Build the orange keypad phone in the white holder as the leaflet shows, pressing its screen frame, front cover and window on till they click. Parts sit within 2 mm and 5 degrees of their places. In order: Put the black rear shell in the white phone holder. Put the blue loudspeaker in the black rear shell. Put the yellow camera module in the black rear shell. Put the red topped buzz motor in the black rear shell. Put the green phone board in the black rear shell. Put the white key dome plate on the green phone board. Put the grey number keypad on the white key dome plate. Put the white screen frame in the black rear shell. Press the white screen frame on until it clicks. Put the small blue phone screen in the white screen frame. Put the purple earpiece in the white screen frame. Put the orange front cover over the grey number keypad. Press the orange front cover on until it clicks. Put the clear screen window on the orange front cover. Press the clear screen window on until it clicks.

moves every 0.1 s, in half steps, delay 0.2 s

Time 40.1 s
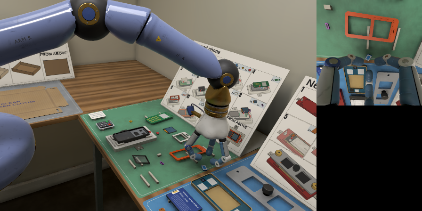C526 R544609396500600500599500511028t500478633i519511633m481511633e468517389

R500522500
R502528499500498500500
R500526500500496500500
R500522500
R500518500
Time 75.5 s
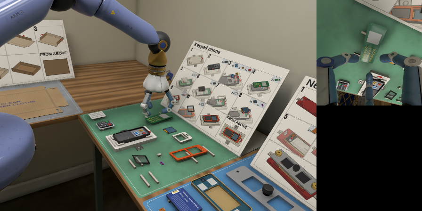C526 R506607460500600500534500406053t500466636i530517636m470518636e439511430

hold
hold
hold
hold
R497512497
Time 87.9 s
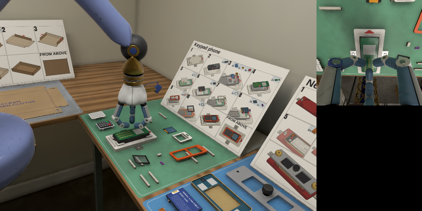C526 R488604427500600501506501400018t500483632i515509633m485509633e427487418

R501514502
R501518502
R501518502
R500516500
R502516499
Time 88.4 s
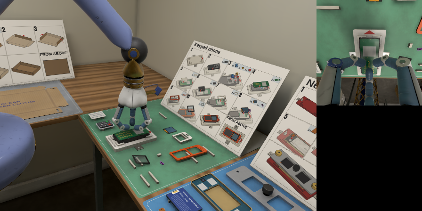C526 R488607427500600501506501400018t500483632i515509633m485509633e429489419

R502516499
R500514500
R500508500
hold
R498504501
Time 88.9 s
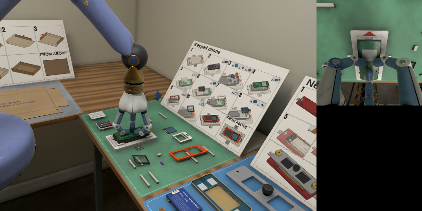C526 R488611427500600501506501400018t500483632i515509632m486508632e431491420

R497504499
Ri500500501
R497502499
Rm499501501
R497502499
Rm498501502
R497502499i500501501
hold
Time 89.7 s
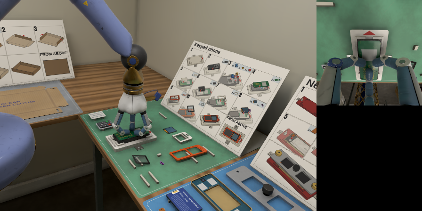C526 R488611427500600501506501400017t500483632i514508632m486508632e430491420

Rm500500499
R498502501m501500499
hold
R500496500
R499490498t500497500i503501499m498501500
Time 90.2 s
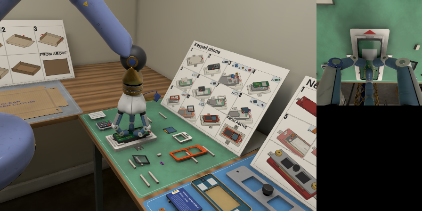C526 R488611427500600501506501400018t500483632i515509633m485509633e430491420

R494482496t500494500i505503499m495503500
R489478493t500497500i502501500m498501500
R483476489t500494500i506503500m494503500
R480476486t500498500i502501500m498501500
R480478486498500501500t500493500i507504500m493504500
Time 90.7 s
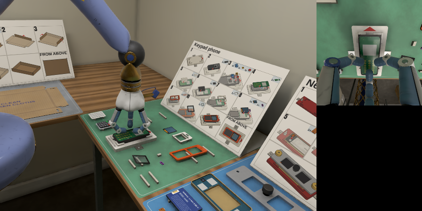C526 R486607425500600501506501400026t500478632i518511633m482511633e427487418

R484484491t500492500i508504500m492504500e480488498
R490492495t500492501m493504500
hold
Rt500498500
hold
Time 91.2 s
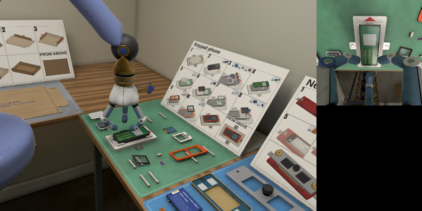C526 R482603423500600500506500400047t500468633i527515632m473516633e424484416

R497498503500496500500t500499502i503502504m497502504
R486498520500480500500t500497503
R469498540500462500500m497502504
R454496558500444500500i501501502
R445496569500432500500
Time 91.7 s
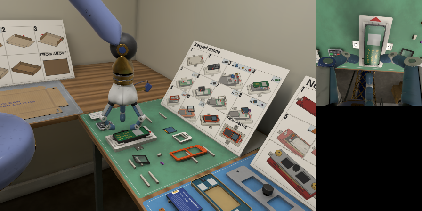C526 R480603426500600500517500401053t500466635i531517636m470518636e423484416

R442496577500422500500
R438496580500416500500
R437496581500414500500
R438498578500414500500
R442508572501418502500
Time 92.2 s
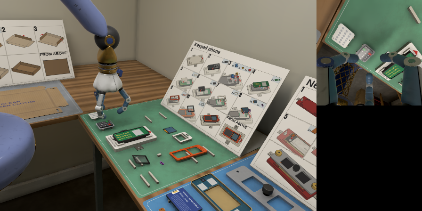C526 R463602448500600499581499441056t500465636i531518637m469518637e414481418

R452520563501426502500
R467532545503438501500
R479536526503452501500
R492522509500474500500
R498508501
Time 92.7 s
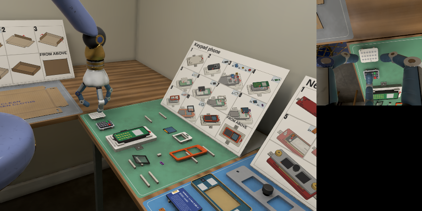C526 R452608463500600500600500502056t500465636i531518637m469518637e414485423

R500500500
hold
hold
hold
R498512501
R499524503
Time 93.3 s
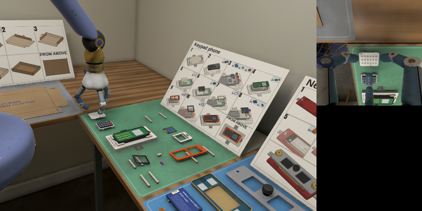C526 R452609463500600499600500505056t500465636i531518637m469518637e414486423

R499526503
R501522502t500502500i497499497m502498497
R500514500t500502499i498499500m502499500
R500508500t500504498i496497499m504497499
R500504500t500501499i500499500m501500500
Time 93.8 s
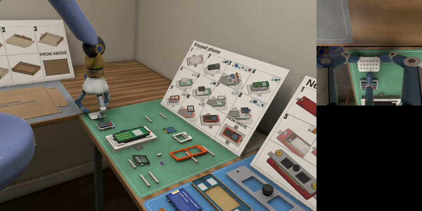C526 R451615463500600499600500505052t500466635i529517636m470517636e416489426

Rt500502500i496498498m504498498
R500504500
hold
Ri497498499
Rt500502499i497498498m503498498
R500500500
R500496500
R500488500
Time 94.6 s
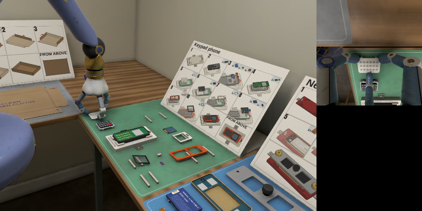C526 R451615463500600499600500505049t500467634i528516634m472516634e416489426

R499482498
R499480498
R500478500
R500478500
R500480500
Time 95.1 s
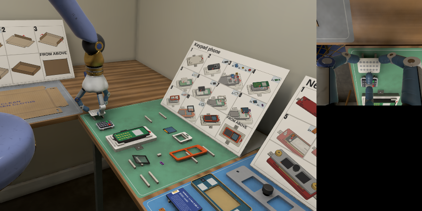C526 R451611463500600500600500505049t500467634i528516634m472516634e415487425

hold
R502496499
hold
hold
R513482483
R531466462
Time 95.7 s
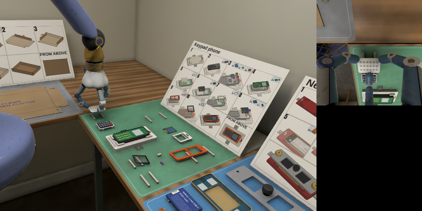C526 R451608463500600499600500505049t500467634i528516634m472516634e414485423

R548468437501500502500
R560480423
R567490416
R570496413498500501500
R569500411
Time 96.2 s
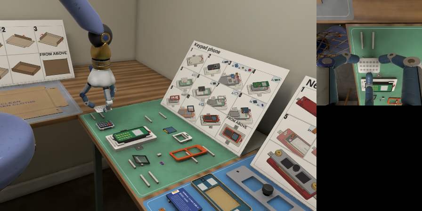C526 R463602449499600500600501505049t500467634i528516634m472516634e420480413

R568506414498500501500
R558516428e538512487
R543526445
R524530471
R509530489
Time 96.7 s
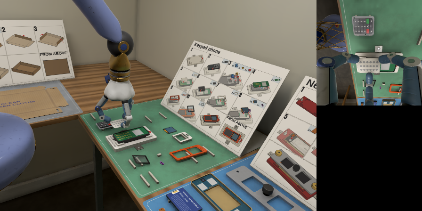C526 R480604427499600499600501505049t500467634i528516634m472516634e431482407

R502520499
hold
hold
hold
R498502501
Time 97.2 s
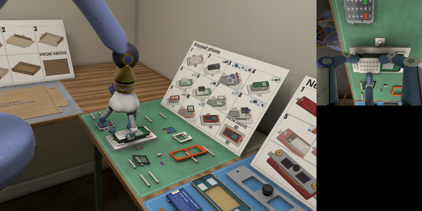C526 R482609425499600499600501505049t500467634i528516634m472516634e433484407

R498504501
R498506501502502499500
hold
R500502500
hold
hold
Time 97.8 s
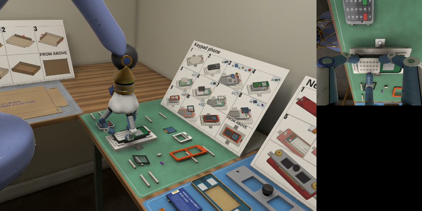C526 R482611425499600500600501504049t500467634i528516634m472516634e434484407

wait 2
R500500500t500500502i500500502m500500502
Rt500498504i504502504m496502504
Rt500496504i505503505m495502505
Rt500495503i506503504m494503504
Rt500494502i506503504m494503504
Rt500494501i506504503m493504503
Rt500497500i506504504
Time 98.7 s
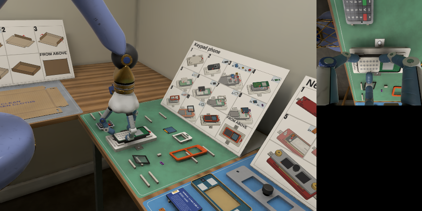C526 R482610425499600500600501504052t500465638i530517637m471517637e434484407

Rt500501500m492504504
Ri507504504m491504504
Ri508504504m491505504
R499504498t500500501m490505504
R499502498i509504503m489505503
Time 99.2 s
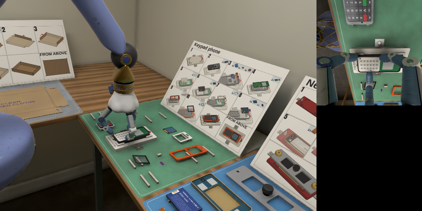C526 R481610425500600500600500504055t500462638i530518638m471517638e433484407

R500502500i508504502m493503501
Rm503499498
Rm506497498
R500500500i504503502
R500496500
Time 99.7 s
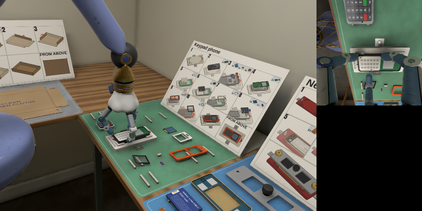C526 R482609425500600500600500504064t500462639i535520640m463521641e433483407

R500492500i502502501
R500486500
R500480500i496498498
R500476500i495497498
R500476500
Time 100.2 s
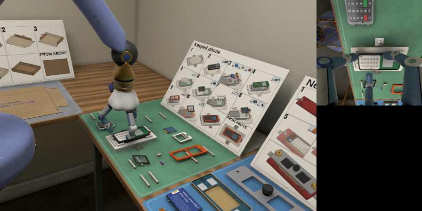C526 R482607425499600500600501504064t500462639i538522641m467519640e432482406

R500478500
R500484500
R500492500
hold
hold
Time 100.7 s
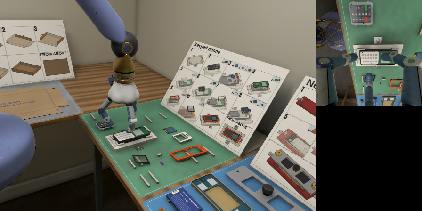C526 R481601425499600500600501504060t500462639i533519640m467519640e429480405

R483500518t500499502i501500502m499501502
R463500540
R448502558500498500500i501500501
R440504565t500502498i497498496m503498496
R438510567t500503498i498499500m502499500
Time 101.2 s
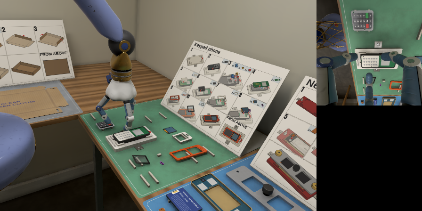C526 R476601431499600500600501504062t500461641i534520641m466520641e425479407

R443518564t500505497i495497499m505497499
R460530545t500501499i499500500m500500499
R477536527t500501501i496498498m504498498
R489524512502498499500t500503500i494497497m506497497
Rt500498500i501501498m499500498
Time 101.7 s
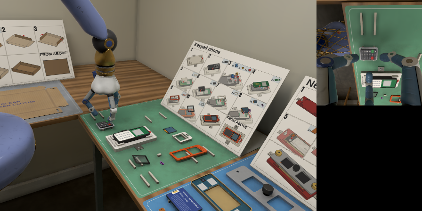C526 R463607446499600499600501505054t500465638i530517639m470518639e421482416

Rt500499499i502501500m498501500
Rt500498499i504502500m496502500
hold
R499504498t500500499
R499508498
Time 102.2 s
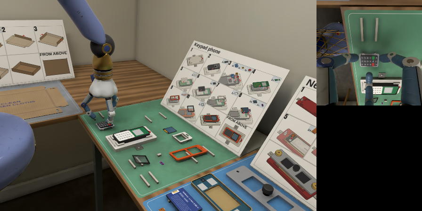C526 R462609447500600500600500506054t500464638i530517638m470517638e421482416

R500510500
R500510500
R499512498
R499512498
R500510500
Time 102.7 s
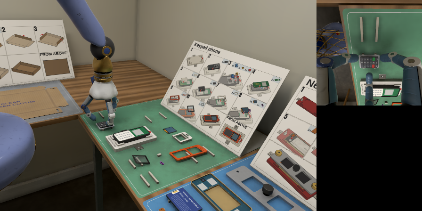C526 R462611446500600500600500506055t500464637i531518637m469518637e422484417

R502510499
R502510499
R500510500t500502498i498499497m502499497
R500506500t500503498i499499500m501499500
R500504500t500504499i496497499m504497499
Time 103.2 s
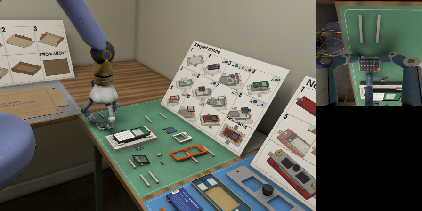C526 R462614446500600500600500506055t500465637i531518637m469518637e424485418

R500504500t500501497i499499497m501499497
Rt500500501i498499498m503499498
Rt500502500i495497498m505497498
hold
Rt500503499i495497498m505497498
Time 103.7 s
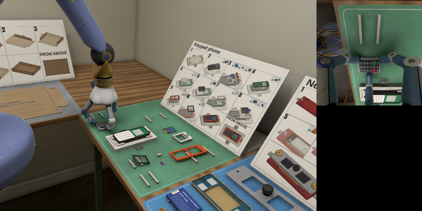C526 R462615446500600500600500506050t500467635i529516634m471517635e424486418

hold
R500500500
R500494500
R500488500
R499482498
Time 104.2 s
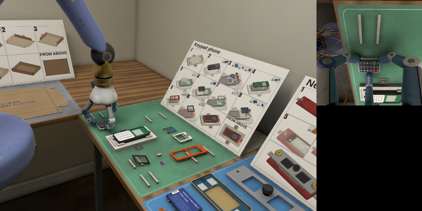C526 R462615446500600500600500506049t500467635i528516634m472516635e424486418

R499480498
R500480500
R500478500
R500480500
R500488500
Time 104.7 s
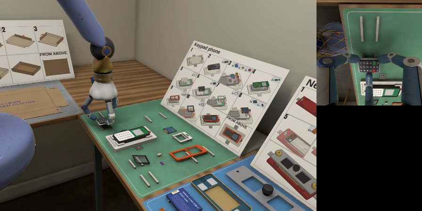C526 R462609446500600500600500506049t500467635i528516634m472516635e421483416

hold
hold
hold
R512486485
R528474470
R543476452499500503500
